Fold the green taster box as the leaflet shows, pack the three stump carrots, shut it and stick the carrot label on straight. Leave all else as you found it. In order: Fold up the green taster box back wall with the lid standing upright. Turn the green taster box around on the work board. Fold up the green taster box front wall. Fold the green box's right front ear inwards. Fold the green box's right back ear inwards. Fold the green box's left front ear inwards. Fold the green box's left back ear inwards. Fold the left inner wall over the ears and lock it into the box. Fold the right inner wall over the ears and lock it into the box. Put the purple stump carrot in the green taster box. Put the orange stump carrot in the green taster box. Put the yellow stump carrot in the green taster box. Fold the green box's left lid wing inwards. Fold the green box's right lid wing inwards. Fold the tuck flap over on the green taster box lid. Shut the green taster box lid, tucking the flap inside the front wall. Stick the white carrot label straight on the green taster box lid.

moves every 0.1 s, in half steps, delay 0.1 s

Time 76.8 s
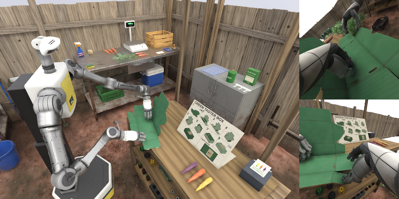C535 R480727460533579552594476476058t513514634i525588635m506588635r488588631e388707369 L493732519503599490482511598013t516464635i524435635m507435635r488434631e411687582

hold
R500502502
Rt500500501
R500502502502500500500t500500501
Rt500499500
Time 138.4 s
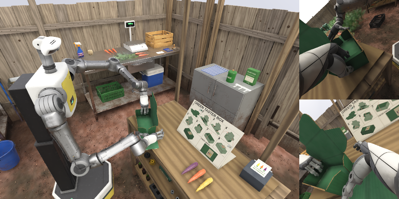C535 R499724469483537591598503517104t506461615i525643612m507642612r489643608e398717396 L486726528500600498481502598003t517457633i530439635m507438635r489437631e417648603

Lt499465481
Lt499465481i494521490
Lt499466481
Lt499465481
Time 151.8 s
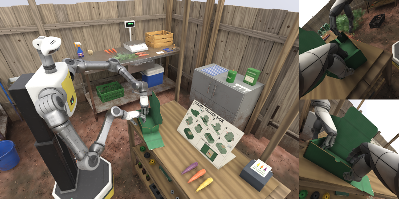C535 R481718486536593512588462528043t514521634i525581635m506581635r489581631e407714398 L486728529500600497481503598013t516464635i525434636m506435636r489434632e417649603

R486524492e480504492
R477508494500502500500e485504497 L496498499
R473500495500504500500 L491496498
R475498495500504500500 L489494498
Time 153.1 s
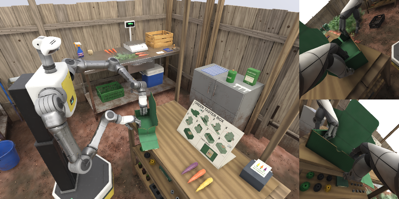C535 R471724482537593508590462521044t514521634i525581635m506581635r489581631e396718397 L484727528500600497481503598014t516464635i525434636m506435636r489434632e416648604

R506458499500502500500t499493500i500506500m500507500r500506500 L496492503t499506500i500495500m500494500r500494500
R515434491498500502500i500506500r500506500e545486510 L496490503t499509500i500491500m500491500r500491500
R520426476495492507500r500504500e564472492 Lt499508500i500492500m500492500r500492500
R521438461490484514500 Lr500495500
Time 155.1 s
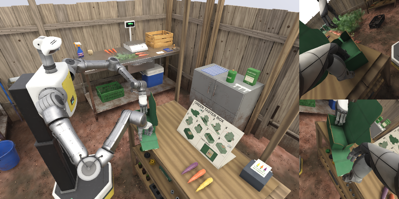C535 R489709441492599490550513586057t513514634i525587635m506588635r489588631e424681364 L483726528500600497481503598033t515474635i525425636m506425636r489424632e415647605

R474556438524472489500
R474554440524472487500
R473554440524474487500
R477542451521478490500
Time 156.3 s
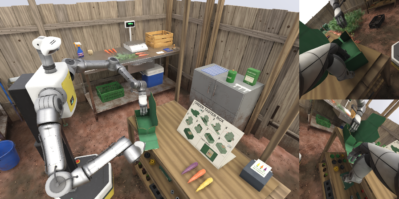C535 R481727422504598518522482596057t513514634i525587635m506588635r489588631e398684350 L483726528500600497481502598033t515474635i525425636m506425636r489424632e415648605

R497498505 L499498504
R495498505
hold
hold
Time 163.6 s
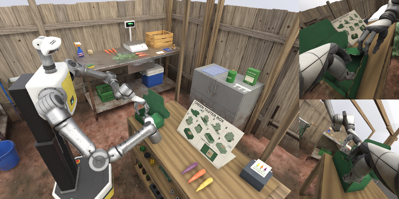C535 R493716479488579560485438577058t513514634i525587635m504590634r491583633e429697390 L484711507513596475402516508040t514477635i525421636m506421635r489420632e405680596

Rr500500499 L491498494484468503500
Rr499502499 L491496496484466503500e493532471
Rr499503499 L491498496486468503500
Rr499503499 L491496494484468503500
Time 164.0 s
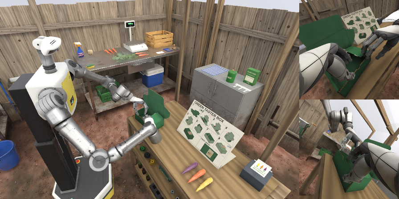C535 R493717479487579560485438577057t513514634i525587635m506588635r491584632e429697390 L483710505518593468402513482040t514477635i525421636m506421635r489420632e403688590

Rr498503499 L491496494484468503500
Rr498503499 L491496494484468503500
L491498494487468505500
Rr499502500 L491496494486468503500e499524462
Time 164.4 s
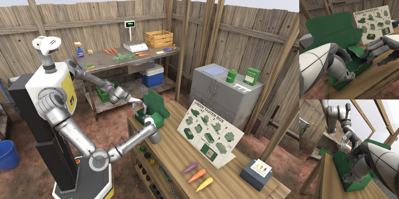C535 R493717479487579560485438577057t513514634i525587635m506588635r489587631e429697390 L482709504524590462409507459040t514477635i525421636m506421635r489420632e401695583

L491496494486470503500e499522464
Rr500501501 L493498497490480502500e500514476
hold
hold
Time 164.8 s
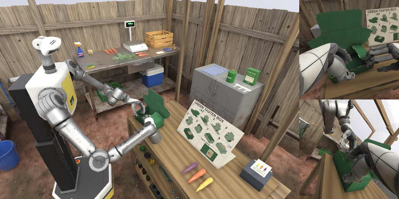C535 R493717479487579560485438577057t513514634i525587635m506588635r488589631e429697390 L481708502530586459419500441040t514477635i525421636m506421635r489420632e400700576

L500502508502496500500
Rr500499501 L500508512502490500500t500498500i500503500m500502500r500502500
L500522510t501494500i500506500m500505500r500506500
Rr501499500 L499536504m500505500
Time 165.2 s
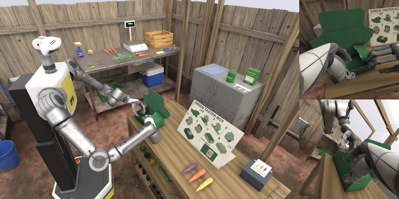C535 R493717479487579560485438577057t513514634i525587635m506588635r488589631e429697390 L481709503532587461422500438039t514477635i525422636m506422635r489421632e400700575

L498542502t501494499m500502500
L496544503t501484496i499509498m500505499
L496544501t500500499i500501500m500501500e486508503
L498538500t499503501i500499500e491504504
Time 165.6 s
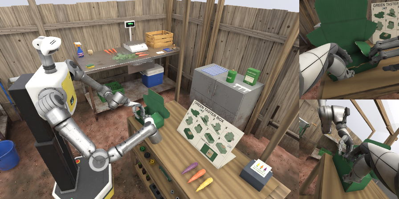C535 R493717479487579560485438577057t513514634i525587635m506588635r489589631e429697390 L481718504532587462422500437025t516468634i525429635m506426635r489426632e396703575

Rr500499500 L498524500
hold
Lt500501500
Lt500497500i500502500m500502500r500502500
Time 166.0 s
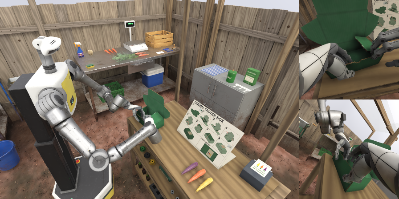C535 R493717479487579560485438577057t513514634i525587635m506588635r489589631e429697390 L482724504532587462423501437028t515471635i525428635m506427635r489426632e394704575

Lt501494500i500505500m500505500r500506500
Rr500498500
Lt501495500i500505500m500505500r500506500
Lt501495500i500505500m500505500r500506500
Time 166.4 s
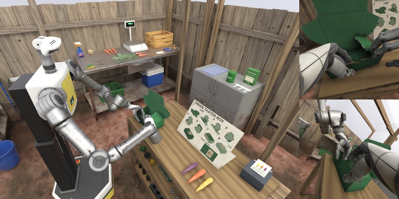C535 R493717479487579560485438577057t513514634i525587635m506588635r489589631e429697390 L481723504532587462423501437018t516466635i525432635m506432635r489432632e394704575

Lt501495500i500505500m500505500r500506500
Lt501495500i500505500m500505500r500506500
Lt501495500i500505500m500505500r500506500
Lt501495500i500505500m500505500r500506500
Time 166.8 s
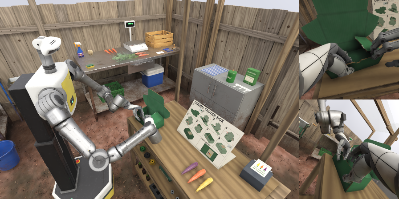C535 R493717479487579560485438577057t513514634i525587635m506588635r489589631e429697390 L481723504532587462423501437006t517460635i525438636m506438636r489439632e394704575

Rr500498500 Lt501495500i500506500m500505500r500505500
Lt500500499i500505500m500505500r500501499
Lt502484494i498508497m500504498r500504498
Rt500498500i500502500m500502500r500499500 Lt504468485i497515492m500507495r500506497
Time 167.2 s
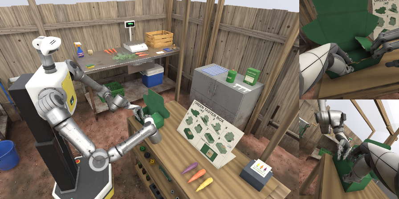C535 R493717479487579560485438577057t513514634i525587635m506588635r489588631e429697390 L482723504532587462422501437000t517459635i525443636m506442636r489442632e394704575

R498500498498500509500t499497500i500504500m500504500r500502500 Lt506457476i496521488m499510493
R500500498497500517500t500498500i500502500m500502500r500501500 Lt506459477
R499500496496500521500t499496500i500504500m500504501r500504500 Lt505459477i495522489m499511494r500506497
R499500496494500521500t500498500i500501500m500501501r500502500 Lt505460477i497523488
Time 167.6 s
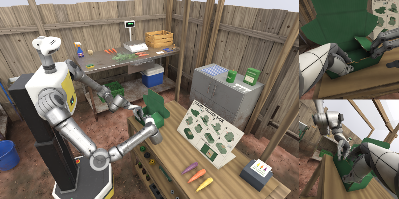C535 R493717479481578560489438578062t512512634i525590635m506590635r489591631e430696391 L482724504532587462422501437000t518456634i523443635m505443635r488443631e394704575

R499500496494500521500t499495500i500505500m500504500r500505500 Lt505460477
R498502498495500519500t499494500i500506500m500506500r500507500 L496498503t505460477
R498500500496498513500r500506500 L494498503500504500500t505460477
R499498504499494504500 L491498504500510500500t505461477
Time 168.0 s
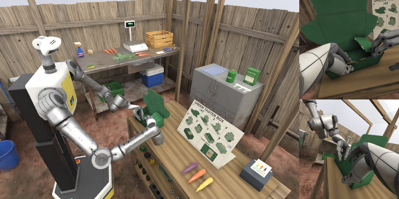C535 R492717478470576557498440580074t511506634i525596635m506596635r489599631e433694392 L481724504532587462422501437000t518456634i524443635m506443635r488443631e394704575

R499498506500492500500 L489498504500512500500t505461478
R501500506500492498500r499500500 L488498502498512502500t504461478r501505498
R503498506500492498500 L488498500498512502500t504461478i496524487
R505498503500492498500r499499500 L488498502500514500500t504462478i496525487
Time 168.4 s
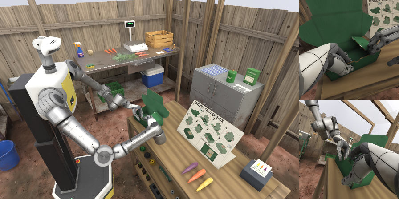C535 R493717478466576555494440579077t511504634i525598635m508597636r489601631e435693394 L480723504528587459417500444000t518455634i524442636m506443635r489444631e393703579

R505498503500492498500r500498500 L486500503500514500500t504462478
R505498503500494498500 L488498502500514500500t504462478m500511494r500503499
R505498503500494498500m497501500r500498500 L488498502500514502500t504462478
R507498503499494496500i500499500m498500500r500497500 L488498500500514502500t504462478
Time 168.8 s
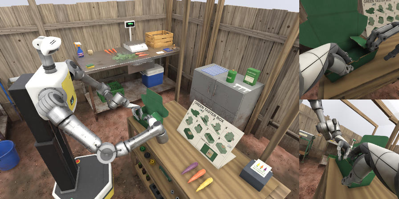C535 R493717478464576554488439578077t511504634i525598635m508597636r488600631e439691397 L478723505525587457412501452000t518455634i525441636m506443634r489446630e391702583

R507498505500492492500t500501500i500498500 L488498500500514500500t504462478i494527486
R507500505502492489500t500509500i499494500m498498500r500496500 L486500501498516500500t504462478
R505500505504498487500t501521499i499488500m498494499 L486500499498516502500t504462478i495526487r500501500e500482524
R505498505503506485500t501526498i499485500m498492499r500497500 L487500498500516502500t503462479r500503499
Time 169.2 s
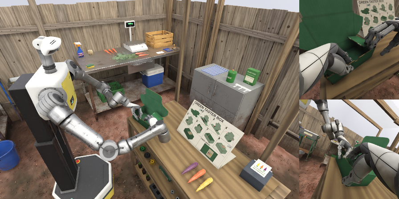C535 R495718479465577553480439576069t512508634i525594635m509593635r489596631e441689400 L476723505521587455408501460000t518455634i525440636m506443634r489447630e390700587

R501498504503512485500t499496500i500502500m498502501 L487500498500516500500t503462479
R500500502503514485500t498490500i501504500m498502501r500495500 L486502499498516502500t503462479i496528486
R500500502504514487500t498486500i501507500m498507502r500498500 L486502499498516502500t503462479i496528486m500510495
R501500504504514487500 L487504496498516502500t503463479r500501500
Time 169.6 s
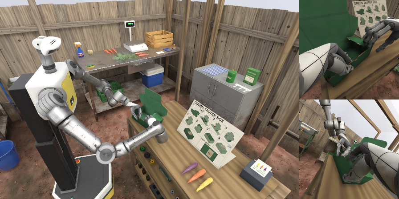C535 R495718479477579557478439576060t512513634i525590636m509588635r489592631e438691397 L475723506517587453405501468000t518455634i524438636m506443635r489450629e390697591

R501498506502512491500m497507501 L489508496498514502500t503463479
Rt500499500i500501500m495507501 L489512494t503463479
Rm494508501 L489516494t503463479r500501500
Rm493508501 L489518494499506504500t502463479
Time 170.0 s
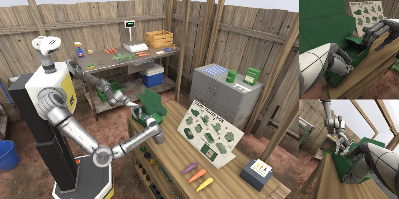C535 R495718479483579559479438576063t512510634i525591636m510588635r489592631e434694394 L475723506516587453404502472000t518454634i524437637m507442635r489450629e390696593

Rm493509502 Lt502464479
Rm494510502 L491514496t502464479r500501499
Rm493510502 Lt502464479
Rm493510501 Lt502464480
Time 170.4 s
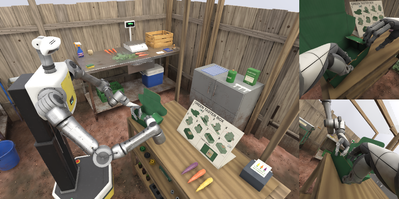C535 R495718478483579560478438575064t512510634i525592636m508589635r489592631e434694395 L475724506516587454404503471000t518455634i524437637m507442635r489451629e389697592

R506498509498504502500m492511501 Lt502464480
R504496509495504515500 Lt502464480
R502492510491504530500t500499500i500501500m492512501e522482510 Lt505461477i496529486m499512494
R500490512491504536500m493513501e527478511 Lt505461477
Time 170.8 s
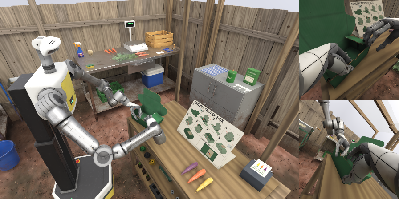C535 R495718478477578558483438576064t512510634i525592636m506589635r489592631e435694395 L475724506516587454404503471000t518454634i524437637m507442635r489452628e389697592

R500492510489504537500e523482514 Lt505461477
R500492510489504537500m494514501e521484516 L489510494497510505500t505462478
R498492509491504536500m494514501 L489510494497514505500t505462478
R493494503494504523500m495514501 L489510494497516505500t505462478
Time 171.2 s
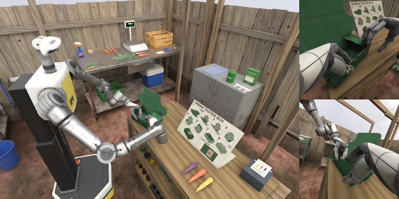C535 R494716479457573553499441581069t512509634i525592636m502597636r488592631e439690397 L474724505515587453404502473000t518455634i524439636m508443635r489451628e389697592

R482498493m500498500 L494508499499512504500t505461477i496527488
R478500490498500500500m504491499 L494506499501512504500t505461477
R479500488m504490499 L496506499501512504500t505461477
R482500489m503493499r501500501 L498504500500510502500t505461477
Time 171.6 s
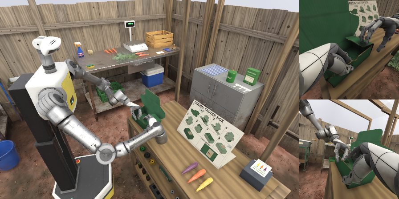C535 R490716478453571552504443582070t512509634i525592636m503598636r488593631e438690396 L474724505511587452402501479000t518455634i525439636m508443635r489451628e390695595

R482500491m503497500 L498504500500510502500t506461477
R480500492 L498504498500512502500t506460477
R480500492r500498500 L498502498500512502500t506460477
R480500490 L498502498500510500500t506460476
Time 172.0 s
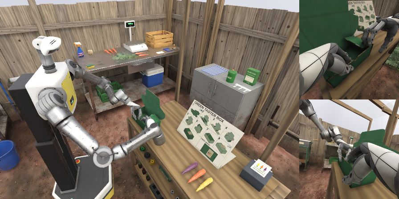C535 R486716476453571552504443582067t512509634i525592636m506593635r489594632e435692392 L474724505508587451401501485000t518455634i525439636m508443635r489451628e391693596

R480500490 L498500498500510500500t506460477i496525488
R480502490 Lt506460477m498510495
R482500491r499498500 Lt506460477
R487500494 Lt506460477
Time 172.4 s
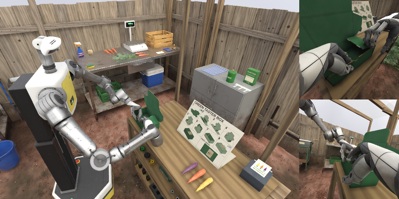C535 R483716474453571552504443582067t512509634i525592636m507593635r489594632e432693389 L474724505506587451401501489000t518455634i524440636m508443635r489450629e391691598

Lt506460477
Rr500498499 Lt506460476
Lt506460477
Lt506460477
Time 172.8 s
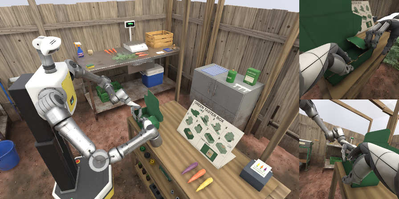C535 R482716473453571552504443582067t512509634i525592636m507593635r488593631e431694388 L474724505506587451401501489000t518455634i524440636m507443635r489450629e391691598

Rr500498500 Lt506460477
Lt506460476
Lt506460476
Lt506460476
Lt506460476
Rr500498501 Lt506460476
Lt506460476
R502492491 Lt506460476
R510480480 Lt506460476
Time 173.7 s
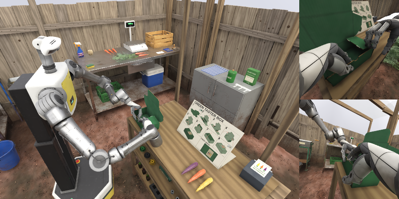C535 R482716473453571552504443582067t512509634i525592636m507593635r489593632e431694388 L474724505506587451401501489000t518455634i524440636m507443635r489450629e391691598

R518470466t500501500i500499500m500499500r500499500 Lt506460476
R524468455 Lt506460477
R529474446500500498500 Lt506460477r500502499
R531480439501500494500 Lt506460477
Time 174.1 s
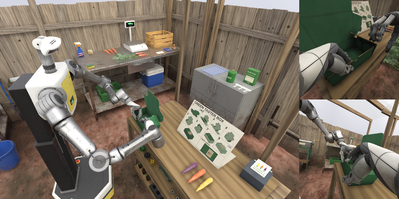C535 R486711467453571552504443582066t512510634i525592636m507592635r489592632e433690385 L474724505506587451401501489000t518455634i524440636m507443635r489450629e391691598

R531488435504498487500 Lt506460477
R533498435506496479500r500501500 Lt506460477
R537506448507496470500t500503500i500499500m500499500r500499500 Lt506460477
R544512473508496466500t500508500i500496500m500498500 Lt506460477
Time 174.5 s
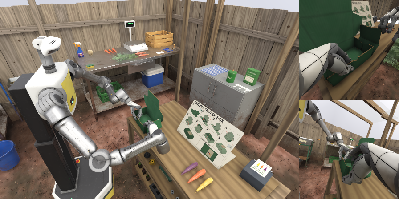C535 R493709453459574554498440580066t512510634i525592636m507592635r489592632e435686382 L474724505506587451401501489000t518455634i524440636m507443635r489451629e391691598

R548514493508494466500t500503500i500497500m500497500r500497500 Lt506460477
R549516503508494466500t500509500i500495500m500497500 Lt506460476i497524489
R540512505505496473500t500498500i499500500m500499500 L498502500500498502500t506460476
R517504505501500486500i500501500 L498506500500494502500t506460476e503502495
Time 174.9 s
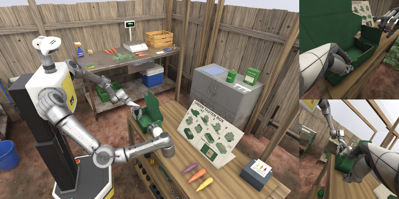C535 R504713450476578558480438576057t513515634i525588636m507589635r489589632e440683387 L474724505506587451401501489000t518455634i524440636m507444635r489451629e391691598

L498508500500490500500t506460476e499508492
R498498498 L496510501500488500500t506460476e496514489
R498500500500500500500 L498512498t506460476e496514489
L498512500500496502500t506460476
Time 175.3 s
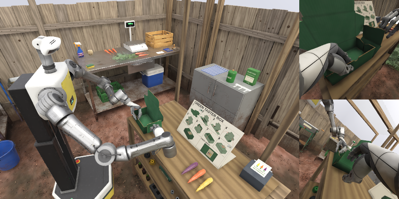C535 R507713450481579558476439575059t513513634i525589636m507589635r489589632e442682389 L474724505510587451402501483000t518455634i524440636m507443635r489449629e391693596

R498498502 Lt506460476i497523489m498509495
Lt506460476r500504498
Lt506460476
Lt506460476
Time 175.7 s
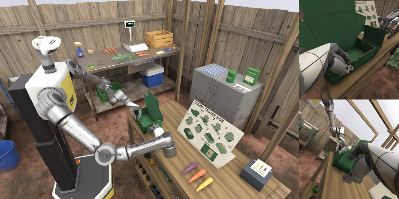C535 R507714450481579558476438575059t512513634i525589636m507589635r489589632e442682389 L474724505510587451402501481000t518455634i523440636m506444634r489449629e390693596

Lt506460477
R500498502 Lt506460476
Lt506460476
Lt506460476
R498498500 Lt506460476m500508496
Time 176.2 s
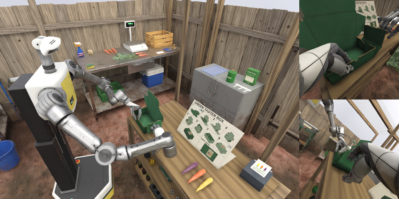C535 R507713450481579558476438575059t512513634i525589636m507589635r489589632e442682389 L474724505510587451402501481000t518455634i523440636m505444634r489449629e390693596

Lt506460476
R501496504500498500500t500501500 Lt505460476
R518490519500490500500i500499500m500499500 Lt505460476
R532484539500480500500 Lt505460476
R526484552500480498500 Lt505460476
R508488555500484498500 Lt505460476
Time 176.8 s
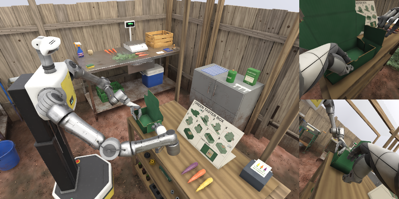C535 R511712454476578557471438573058t513514634i525588636m507588635r489589632e449676397 L474724505510587452402501481000t518455634i523440636m505444634r489449629e390693596

R491492552 Lt505460476
R479490551e495514507 Lt505460476
R472490548 Lt505460476
R473490550 Lt505460476
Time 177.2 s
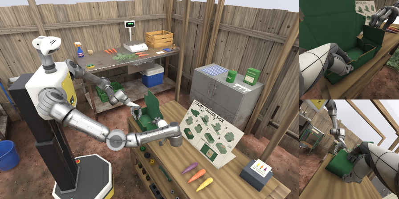C535 R510710465473579555465438570058t513514634i525588636m507588635r489589632e453674404 L474724505510587451402501481000t518455634i523440636m505444634r489449629e390693596

R471496552 Lt505460476
R473502552 Lt505460476r500505498
R474512548 Lt504460476
R476518547 Lt504460476i498522490
